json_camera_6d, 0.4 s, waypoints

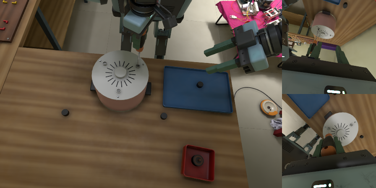R -4 -164 560, -7 40 91, -49 79 -38, 32. L 188 -90 496, -75 23 62, -5 91 -40, 46. Base. Camera 730, 7 -40 -92
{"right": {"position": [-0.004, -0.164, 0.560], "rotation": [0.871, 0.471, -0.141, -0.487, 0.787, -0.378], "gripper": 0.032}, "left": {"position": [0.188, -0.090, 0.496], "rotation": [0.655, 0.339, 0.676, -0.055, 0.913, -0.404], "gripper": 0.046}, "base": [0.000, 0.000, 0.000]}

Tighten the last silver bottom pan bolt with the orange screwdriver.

{"right": {"position": [-0.002, -0.164, 0.562], "rotation": [0.161, 0.909, -0.384, -0.984, 0.119, -0.129], "gripper": 0.000}, "left": {"position": [0.188, -0.090, 0.496], "rotation": [0.655, 0.339, 0.675, -0.056, 0.913, -0.404], "gripper": 0.046}, "base": [0.000, 0.000, 0.000]}
